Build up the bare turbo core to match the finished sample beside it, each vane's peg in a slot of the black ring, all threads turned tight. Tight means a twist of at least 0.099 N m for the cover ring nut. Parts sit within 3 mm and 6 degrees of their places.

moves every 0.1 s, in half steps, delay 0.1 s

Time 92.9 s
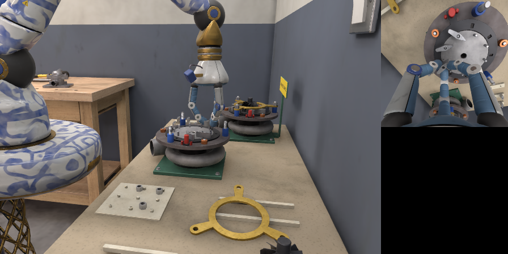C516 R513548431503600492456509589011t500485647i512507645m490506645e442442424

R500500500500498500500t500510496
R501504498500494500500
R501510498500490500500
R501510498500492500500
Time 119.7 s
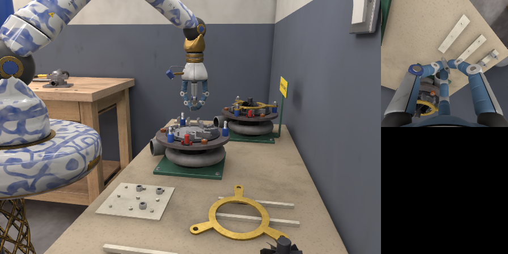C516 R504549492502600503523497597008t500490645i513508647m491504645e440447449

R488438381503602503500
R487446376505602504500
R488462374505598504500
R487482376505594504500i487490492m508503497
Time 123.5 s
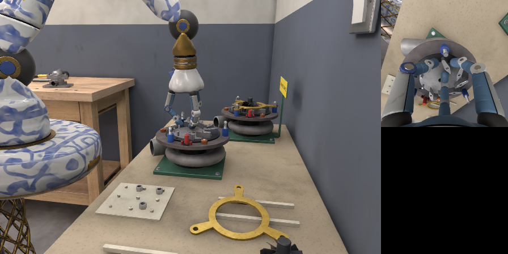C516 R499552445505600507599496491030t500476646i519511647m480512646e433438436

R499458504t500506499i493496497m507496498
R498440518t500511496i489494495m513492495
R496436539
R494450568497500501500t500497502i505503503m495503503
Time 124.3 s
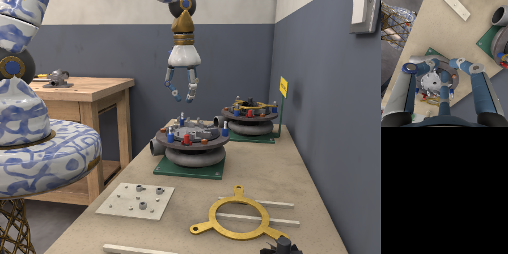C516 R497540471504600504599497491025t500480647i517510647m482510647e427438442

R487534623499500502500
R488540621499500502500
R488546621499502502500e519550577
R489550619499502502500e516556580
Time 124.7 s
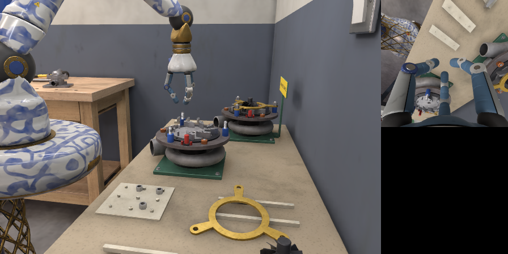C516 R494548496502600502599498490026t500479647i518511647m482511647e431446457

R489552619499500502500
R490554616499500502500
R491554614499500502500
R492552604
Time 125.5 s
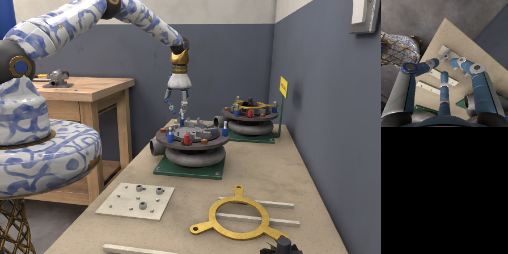C516 R490567536500600499599500489026t500479647i518511647m482511647e437474481

hold
R502500501
hold
hold
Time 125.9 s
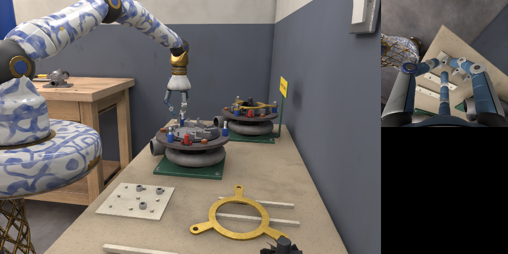C516 R490568537500600500599500489026t500479647i518511647m482511647e437475482

R501510498
R501522498
R503526499
R503522499
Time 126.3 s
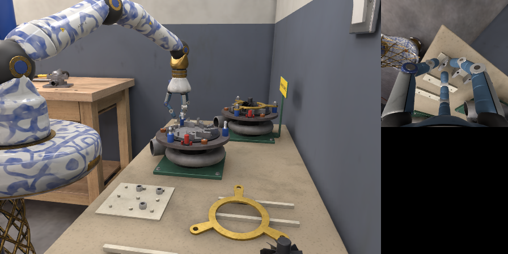C516 R490571536500600500599500489026t500479647i518511647m482511647e438477482

R501514498
hold
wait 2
Rt500505500i496498500m505497500
hold
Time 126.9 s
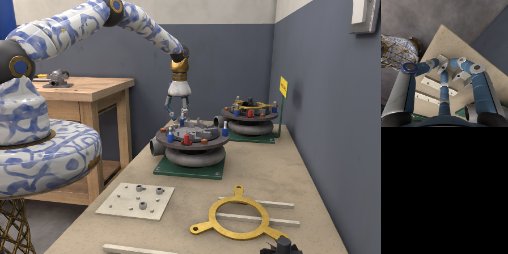C516 R490573536500600500599500489025t500480647i518510647m483510647e438477483

Rt500505500i498499500m505497500
R500500500t500499500i500500499m505497500
Rt500502499i495497498m504498498
Rt500506497i491495496m508496495
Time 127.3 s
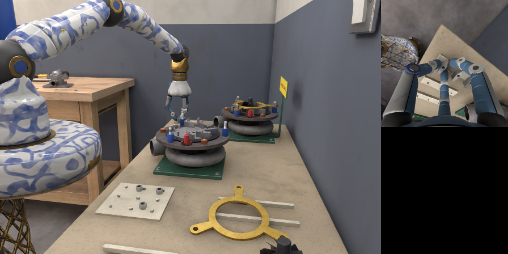C516 R490573536500600500599500489019t500483647i517510647m486507648e438478483

Rt500507497i491495496m509496494
Rt500506497i493496496m510495494
R499494502t500507497i494496497m511494494
R499486502m512494494
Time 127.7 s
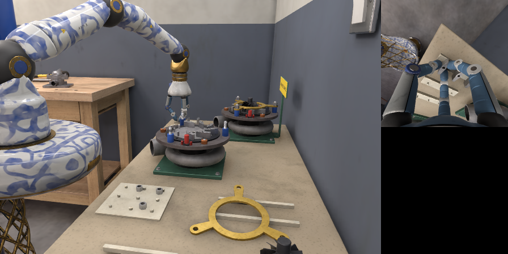C516 R490573536500600500599500489012t500486646i510507644m487507646e438477483

R501472492500502500500i498496499m506496497
R501456473500504500500t500506498i500497500m500497500
R501442445500516500500m498496500
R501436415502532501500t500507497i500496499m499495499
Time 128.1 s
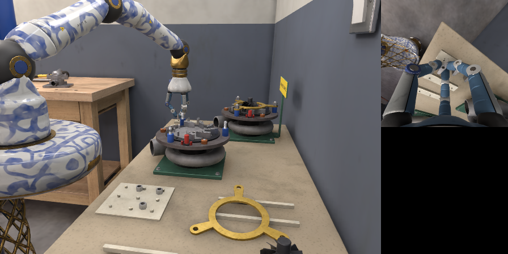C516 R491565531500600500599500484009t500485646i510507644m492507645e436469479

R503436393504546501500
R504438378504554501500t500508496i499495498m501494498
R501442373501556503500t500509495i498494498m502494498
R502448371501556503500t500510495e470436436
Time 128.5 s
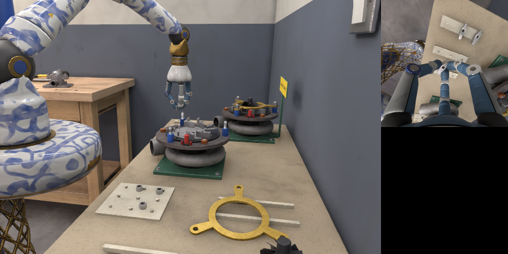C516 R491552507500600504587502451009t500485646i509507644m491506645e431451465

R503452367501558503500t500509495e470444436
R504456365501558504500t500509496m501494498e473450435
R504462365501558504500i499494498e478458437
R504466365502558505500e480464437
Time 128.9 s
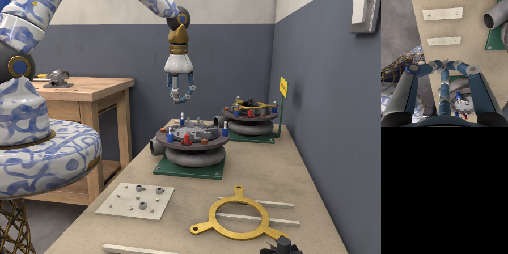C516 R492544483500600506565504424008t500485646i509506644m492506645e425440451

R502474365502556505500
R503484363502556505500i499494498m500494499
R505498370501552504500
R503516386501544504500
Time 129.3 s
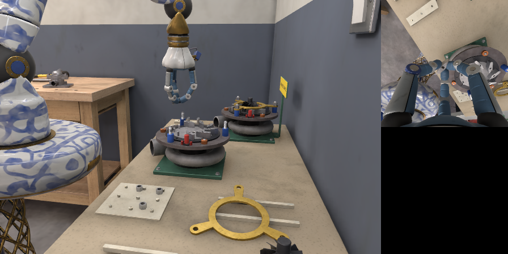C516 R492540453500600509526509404009t500485646i509506644m491506645e423435439

R502532418499530504500
R502542452499516502500t500510495i500493499m500494499
R501536479
R499518491498502499500t500507497i502496500m498497500
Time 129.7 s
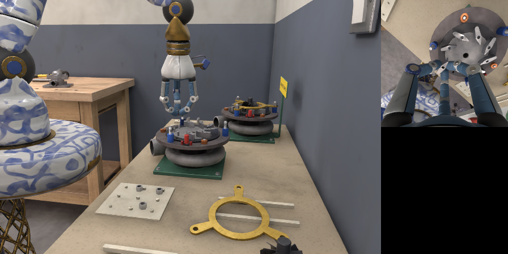C516 R492546441500600509511509401009t500485646i510506644m491505645e427436438

R501504498
hold
Rt500509495m499496499
hold
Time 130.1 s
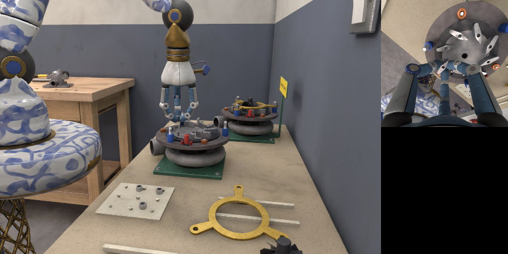C516 R492548440500600509511509401010t500485646i510506645m490506645e427437439

hold
R498504499500502500500t500508496i500496499
R499510497500504500500
R499510497
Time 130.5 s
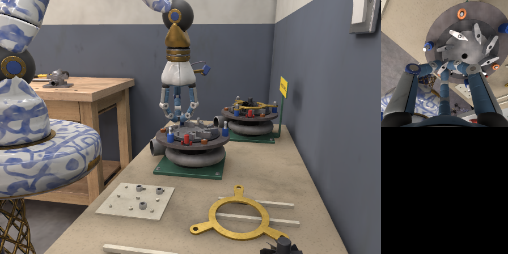C516 R492549440500600509510509401010t500485646i511506645m490506645e427437439

R501508498
R500510500
R500514500
R500516500
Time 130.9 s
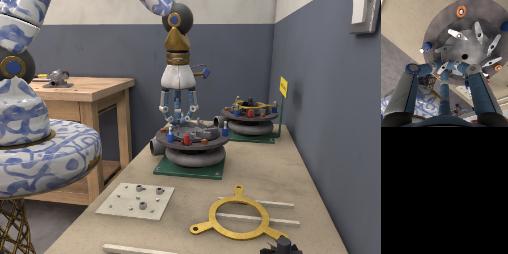C516 R492551440500600509509509401010t500485646i511506645m490506645e429438440

R500514500
R500508500
hold
hold
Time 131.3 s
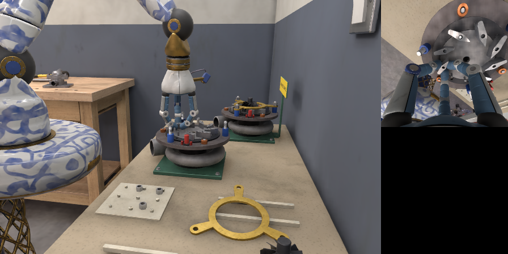C516 R492553440500600509509508401010t500485646i511506645m490506645e430438440

Rt500506497i500497499m500497499
Rt500502499i500499500m500499500
Rt500499500i501500500m499500500
Rt500499500i501501500m498501500
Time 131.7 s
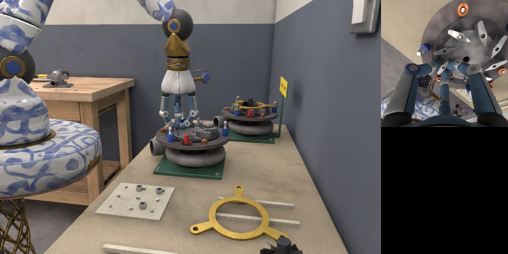C516 R492553440500600509509509401011t500484646i511507645m490507645e430438440

Rt500499500i502501500
Rt500498500i503501500m497501500
Rt500497499i503501500m497501500
hold
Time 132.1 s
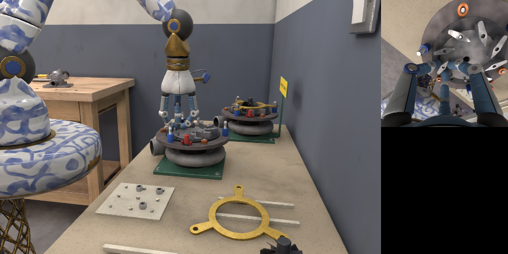C516 R492553440500600509509509401017t500482646i513508645m488508645e430438440

Rt500499500
hold
R500498500
R500478500
R501456504i501501501m497502501
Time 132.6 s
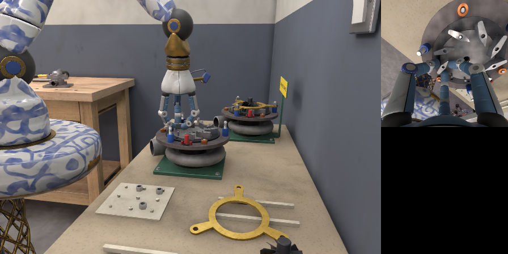C516 R492550440500600509509509401019t500481646i514508645m486508645e429438440

R501440520500492500500t500499500i503501501
R502438541500482500500i503502501m497502501
R506450572500468500500t500499501i503501501m498501501
R509472599499456497500i502501501m498501501
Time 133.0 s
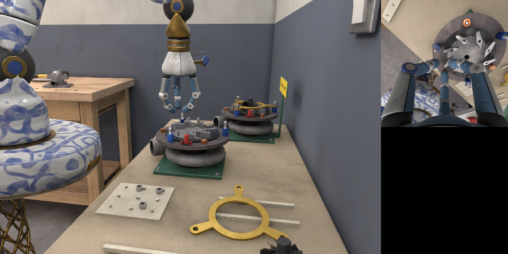C516 R493539451499600508525508404024t500480646i517510646m483510646e423435438

R510496619499448497500e510518548
R509514627499446497500
R511528629499444497500
R510536625499444496500
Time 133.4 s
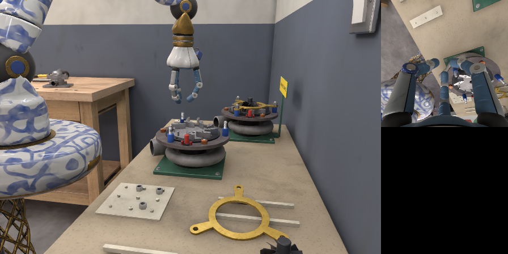C516 R495541474498600506556506418026t500479647i518510646m482511647e427441449

R510542625499444496500
R511546623499446496500
R511550623499444497500
R510552620499444497500
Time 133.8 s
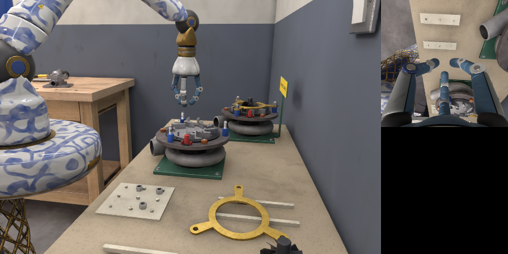C516 R497552503498600503587503451026t500479647i518510646m482511647e434452463

R510554619499444497500
R511556617499446496500
R511554606499454496500
R510548591499464497500
